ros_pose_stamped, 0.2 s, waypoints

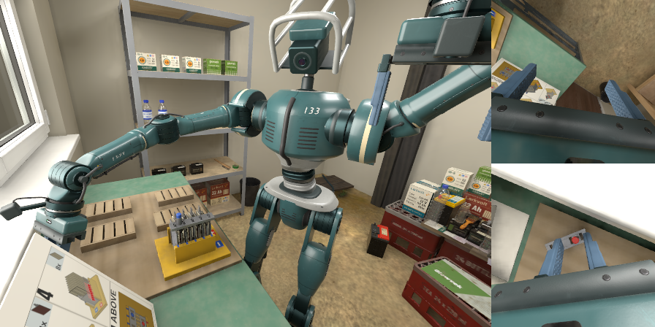R 701 -274 937, 38 8 -92, 20 -98 0, 32. L 372 309 1306, 0 0 -100, 0 100 0, 110. Base. Camera 755 288 1350, -76 -54 -36, -59 80 5
right_pose: {position: {x: 0.7007, y: -0.2736, z: 0.9365}, orientation: {x: -0.975, y: -0.099, z: -0.196, w: 0.018}}
right_gripper: {position: 0.0325}
left_pose: {position: {x: 0.3723, y: 0.3090, z: 1.3061}, orientation: {x: -0.001, y: 1.000, z: 0.000, w: 0.000}}
left_gripper: {position: 0.1100}
base: {forward: 0.0000, left: 0.0000, turn_left: 0.000}

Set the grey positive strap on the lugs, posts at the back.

right_pose: {position: {x: 0.7016, y: -0.2733, z: 0.9215}, orientation: {x: -0.975, y: -0.101, z: -0.199, w: 0.017}}
left_pose: {position: {x: 0.3720, y: 0.3090, z: 1.3062}, orientation: {x: -0.001, y: 1.000, z: 0.000, w: 0.000}}
base: {forward: -0.0002, left: 0.0000, turn_left: 0.000}
